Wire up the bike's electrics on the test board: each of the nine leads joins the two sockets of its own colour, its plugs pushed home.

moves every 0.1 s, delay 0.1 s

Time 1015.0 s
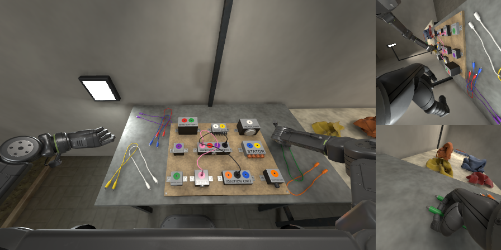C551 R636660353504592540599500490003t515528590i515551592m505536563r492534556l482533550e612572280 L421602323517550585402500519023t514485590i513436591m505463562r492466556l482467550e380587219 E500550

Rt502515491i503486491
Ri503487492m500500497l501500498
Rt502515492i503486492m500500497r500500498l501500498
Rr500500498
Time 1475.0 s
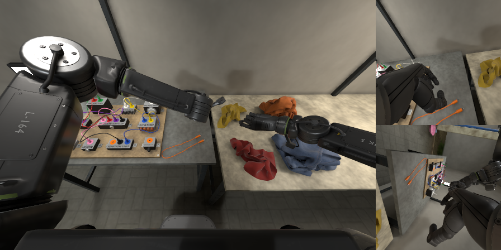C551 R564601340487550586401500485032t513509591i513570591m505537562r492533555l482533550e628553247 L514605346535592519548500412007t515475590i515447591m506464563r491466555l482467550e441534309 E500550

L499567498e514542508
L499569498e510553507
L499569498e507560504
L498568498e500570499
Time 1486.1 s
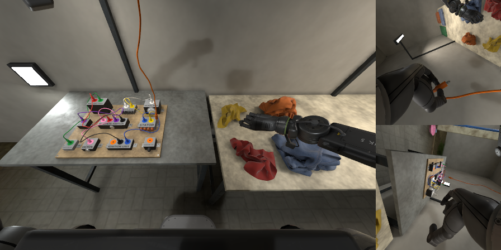C551 R565601340487550586401500485032t513509591i513570591m505537562r492533555l482533550e628553247 L478501338503537593400506500001t516471590i515452591m506462553r492464547l481464542e391514271 E500550

hold
hold
hold
hold
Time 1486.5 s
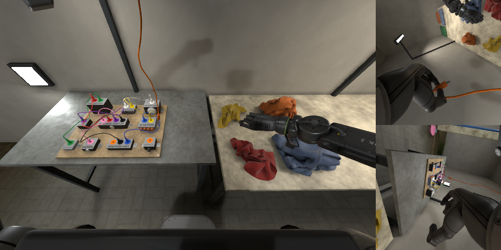C551 R565601340487550586401500485032t513509591i513570591m505537562r492533555l482533550e628553247 L478501338503537593400506500001t516471590i515452591m506462553r492464547l481464542e391514271 E500550

hold
hold
hold
hold
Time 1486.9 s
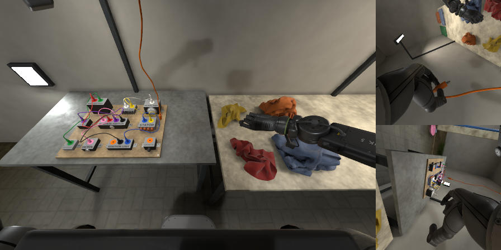C551 R565601340487550586401500485032t513509591i513570591m505537562r492533555l482533550e628553247 L478501338502537593400506500001t516471590i515452591m506462553r492464547l481464542e391514271 E500550

hold
hold
hold
hold
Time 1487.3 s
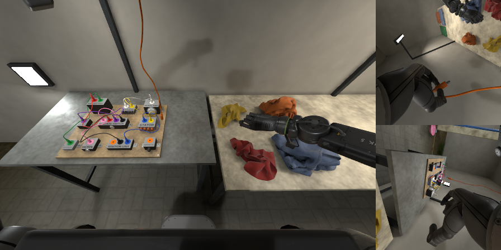C551 R565601340487550586401500485032t513509591i513570591m505537562r492533555l482533550e628553247 L478501338503537593400506500001t516471590i515452591m506462553r492464547l481464542e391514271 E500550

hold
hold
hold
hold
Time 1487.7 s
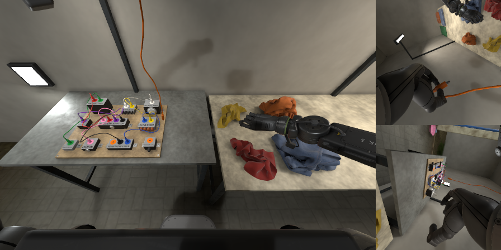C551 R565601340487550586401500485032t513509591i513570591m505537562r492533555l482533550e628553247 L478501338502537593400506500001t516471590i515452591m506462553r492464547l481464542e391514271 E500550

Lt499494497
hold
hold
hold
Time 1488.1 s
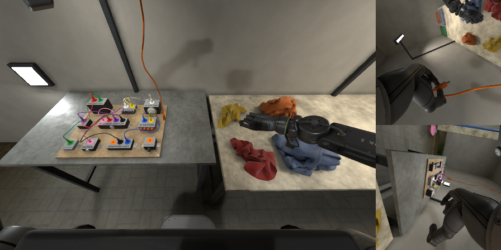C551 R565601340487550586401500485032t513509591i513570591m505537562r492533555l482533550e628553247 L478501338503537593400506500001t514471590i515452591m506462553r492464547l481464542e391514271 E500550

hold
hold
hold
hold
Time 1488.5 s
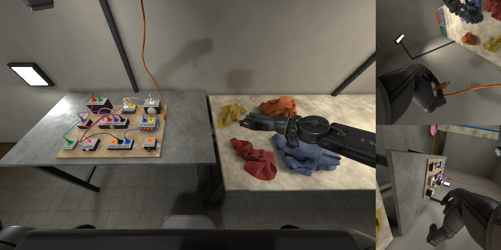C551 R565601340487550586401500485032t513509591i513570591m505537562r492533555l482533550e628553247 L478501338503537593400506500001t514471590i515452591m506462553r492464547l481464542e391514271 E500550

hold
hold
hold
hold
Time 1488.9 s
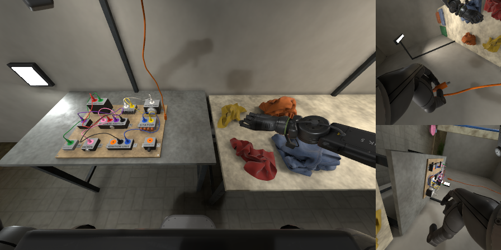C551 R565601340487550586401500485032t513509591i513570591m505537562r492533555l482533550e628553247 L478501338502537593400506500001t514471590i515452591m506462553r492464547l481464542e391514271 E500550

hold
hold
hold
hold
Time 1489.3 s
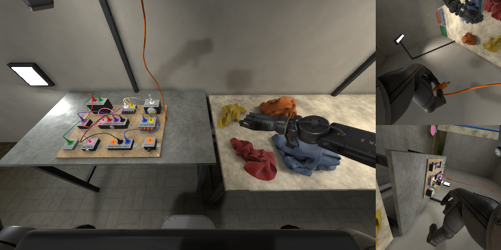C551 R565601340487550586401500485032t513509591i513570591m505537562r492533555l482533550e628553247 L478501338502537593400506500001t514471590i515452591m506462553r492464547l481464542e391514271 E500550

hold
hold
hold
hold
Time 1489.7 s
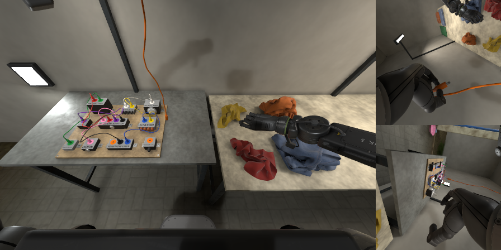C551 R565601340487550586401500485032t513509591i513570591m505537562r492533555l482533550e628553247 L478501338502537593400506500001t514471590i515452591m506462553r492464547l481464542e391514271 E500550

hold
hold
hold
R494496498500497500500t501505499i501494500 Lt501494498
R488493498500494500500t501511499i501489500
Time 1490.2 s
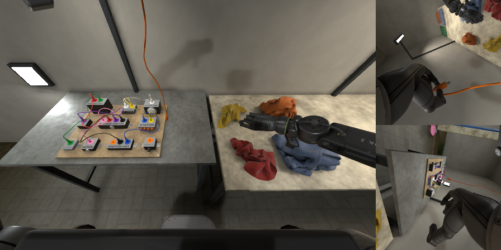C551 R565601340487550586401500485031t513509591i513570591m505537562r492533555l482533550e628553247 L478501338502537593400506500001t514471590i515452591m506462553r492464547l481464542e391514271 E500550

R475489498501489500500i501488500e497498515 Le500501501
R463487498501485501500t501510500i501490500
R449486497501481501500i501495500
R439486497501480502500t501505500i501497500
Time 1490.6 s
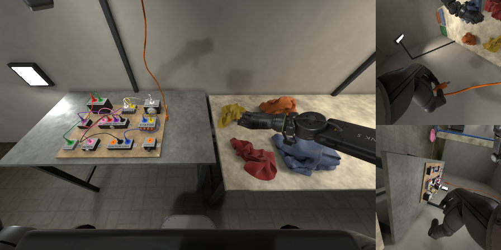C551 R556598340476549584404499473013t514521591i514556592m505537562r492533555l482533550e627551254 L478501338502537593400506500001t514471590i515452591m506462553r492464547l481464542e391514271 E500550

R432489497501479501500t500498500i501498499
R429491497501480502500t500500498i501492497m500500499r500501498l501500499
R428494497501480502500t500500499i500499500m500500501r500501500l501500500
R428497497501480502500t500503499i500497500m499500500
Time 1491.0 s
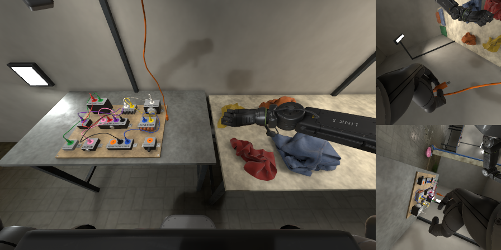C551 R534595339457548576412498452009t514523590i515551590m505537562r492534555l482533550e621549270 L478501338502537593400506500001t514471590i515452591m506462553r492464547l481464542e391514271 E500550

R428499498501480501500t501510497i501494497m500500498r500500498l500500498
R428501499501480501500t500501501i499502501m500500501r500499500l500500501
R428503501501480502500m500500501l500500501
R430506503501480502500
